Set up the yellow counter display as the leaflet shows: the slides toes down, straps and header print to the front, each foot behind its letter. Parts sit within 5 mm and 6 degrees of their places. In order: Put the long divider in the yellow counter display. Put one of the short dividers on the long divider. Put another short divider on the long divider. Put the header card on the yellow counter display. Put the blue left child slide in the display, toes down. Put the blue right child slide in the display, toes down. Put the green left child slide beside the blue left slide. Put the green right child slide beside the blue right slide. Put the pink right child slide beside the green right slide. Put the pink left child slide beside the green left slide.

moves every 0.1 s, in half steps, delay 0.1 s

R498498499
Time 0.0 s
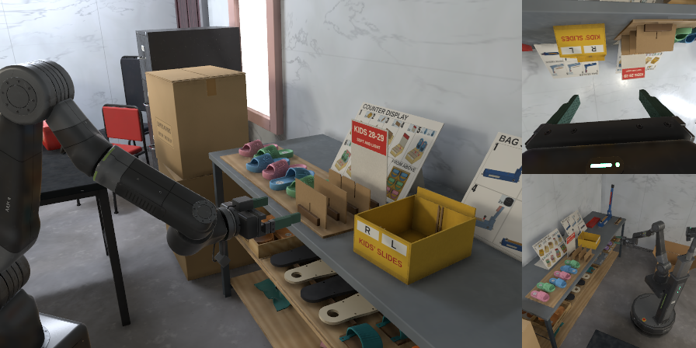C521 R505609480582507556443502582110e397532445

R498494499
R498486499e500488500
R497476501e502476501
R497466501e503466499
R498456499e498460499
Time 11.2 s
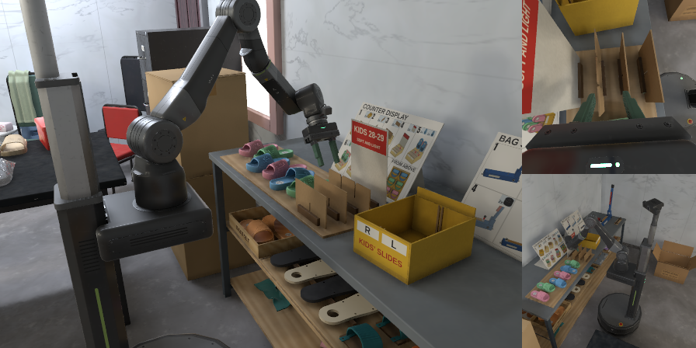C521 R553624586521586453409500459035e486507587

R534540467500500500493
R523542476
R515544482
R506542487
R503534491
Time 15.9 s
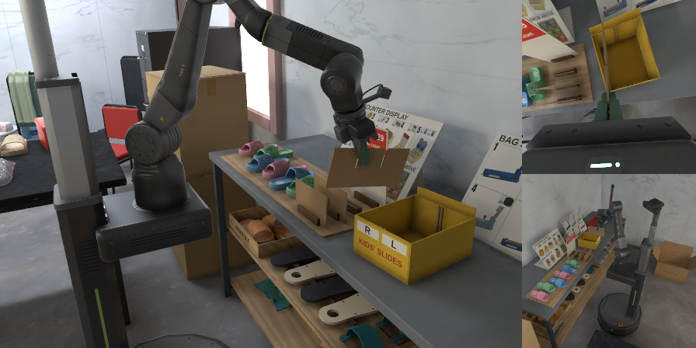C521 R558592502533591525535513407003e471486525

R543550453493482477500
R532554475495488484500
R521546494496494492500
R509524505
hold
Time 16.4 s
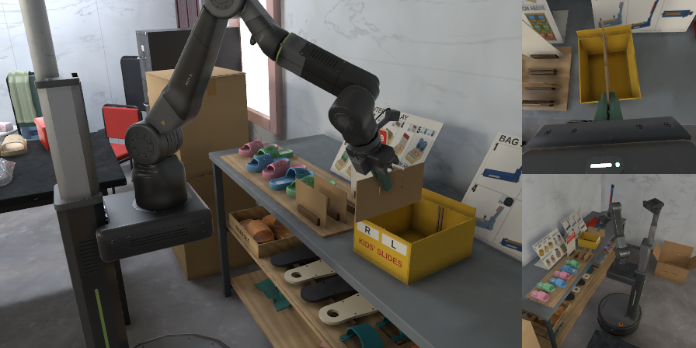C521 R569606492544586526550501413003e482495516

hold
hold
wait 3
R497498503
hold
hold
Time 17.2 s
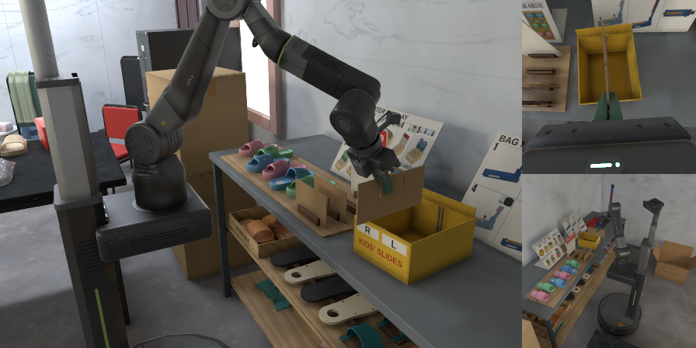C521 R569606493544586526550500413003e482495516

hold
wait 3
R518498515
R541496528497500503500
R558498536496498505500
R563498540496498505500
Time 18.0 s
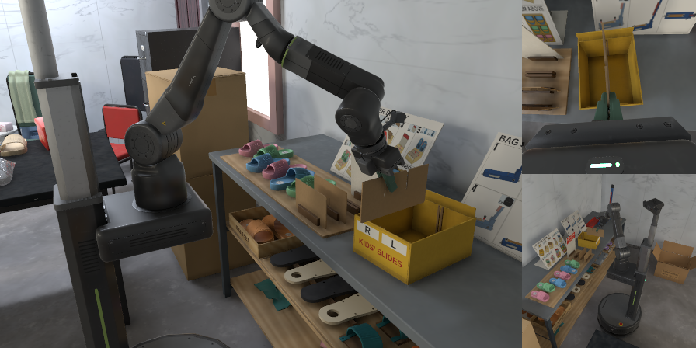C521 R575606497543587525550500413003e487497519

R556504535496500505500
R545512530497500503500
R526520517
R510526508
R501524503
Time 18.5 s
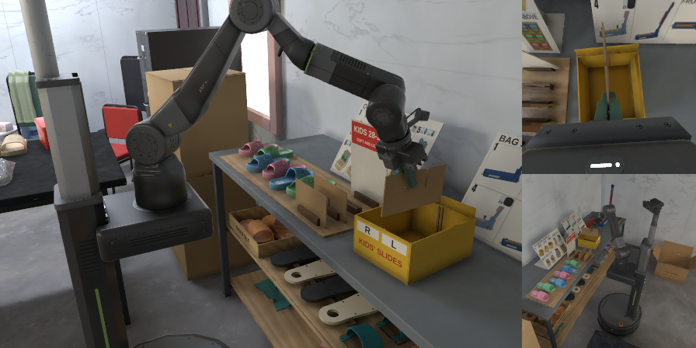C521 R587609504539589523550500414003e494503523

R501518504
R503516505
R503516505
R499514502501500498500
R496512501502500494500
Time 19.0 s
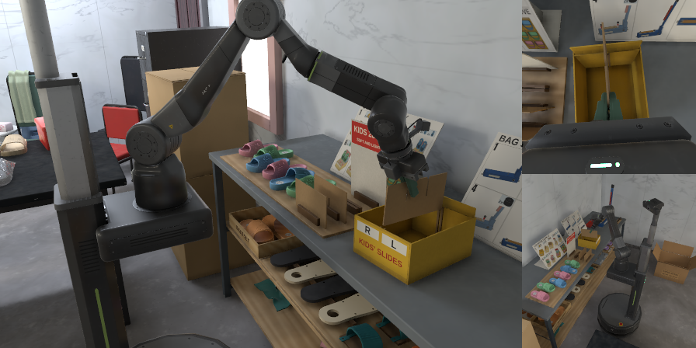C521 R589615505540589523550500414003e498506522

R492520497505500491500
R491532497505500491500
R492546497
R496554501501500498500
R497554501
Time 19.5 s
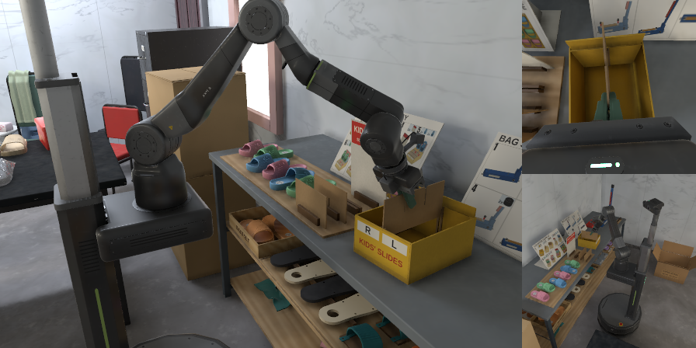C521 R587625504545586526550500414003e501510519

R497552501
R496548499
R496544499
R496532501
R496520501
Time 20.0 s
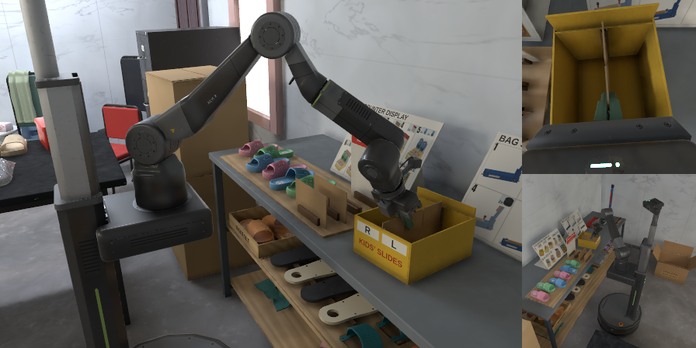C521 R587639504545586526550500414003e506518517

hold
hold
hold
R497500501500500500520
hold
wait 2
